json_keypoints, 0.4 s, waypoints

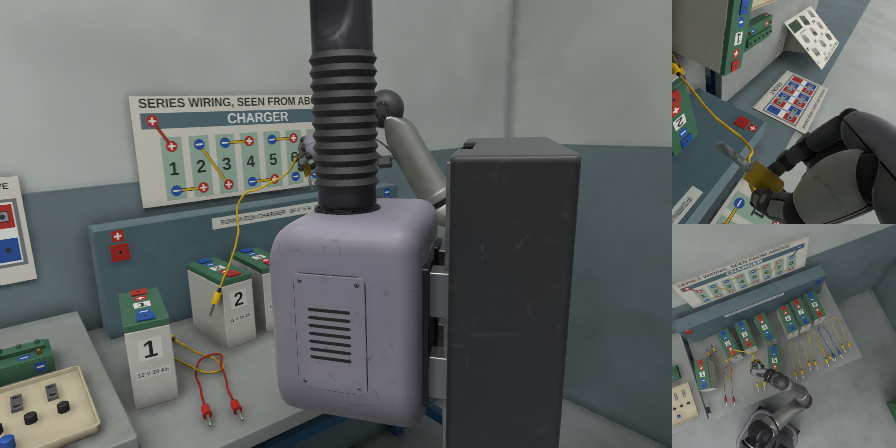R 268 -435 405, 63 -56 -54, 65 76 -2, 5, tips 13 26 104, 14 49 105, 6 37 53, -8 37 46. Base. Camera -94 459 503, 31 -92 -22, -95 -31 -4
{"arm": {"points": [192.1, -368.0, 469.7, 260.0, -444.4, 405.7, 276.3, -425.4, 405.1], "thumb": [13.1, 25.7, 104.2], "index": [13.7, 49.4, 105.3], "middle": [5.6, 37.5, 52.9], "ring": [-8.4, 36.6, 46.5]}, "base": [0.0, 0.0, 0.000]}

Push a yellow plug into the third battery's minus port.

{"arm": {"points": [193.5, -416.5, 446.7, 262.9, -491.2, 382.6, 275.9, -476.0, 382.1], "thumb": [13.5, 34.9, 101.4], "index": [15.0, 39.7, 102.1], "ring": [-8.4, 36.7, 46.5]}, "base": [0.0, -0.1, 0.000]}
